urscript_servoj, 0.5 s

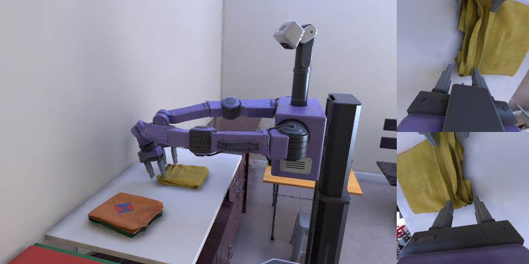R joints 92 -5 65 28 97 106 -93, 609 -12 44, -24 19 -95, 97 -1 -24, 48. L joints 90 15 80 46 -33 -112 -23, 609 127 44, -24 -12 -96, -97 0 25, 48. Torso joints 670. Base. Camera 99 1202 610, 28 -91 -30, -96 -29 0
servoj([1.6125, -0.0849, 1.1349, 0.4851, 1.6873, 1.8444, -1.6274]) # right
rq_move(124) # right
servoj([1.5778, 0.2634, 1.3886, 0.8005, -0.5742, -1.9543, -0.4035]) # left
rq_move(125) # left
set_torso([0.670])
set_base([0.000, 0.000, 0.0000])

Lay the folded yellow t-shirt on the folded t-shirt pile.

servoj([1.6316, -0.1478, 1.1126, 0.3531, 1.6739, 1.9540, -1.7242]) # right
rq_move(103) # right
servoj([1.6064, 0.2375, 1.4195, 0.7447, -0.5350, -2.0390, -0.3733]) # left
rq_move(103) # left
set_torso([0.669])
